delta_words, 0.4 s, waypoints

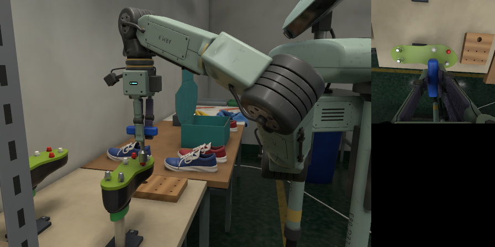R -104 163 665, 0 100 0, 19 0 98, 16. Camera 420, 0 21 98, 100 0 0

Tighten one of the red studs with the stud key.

R down 2 ccw 52 close 16
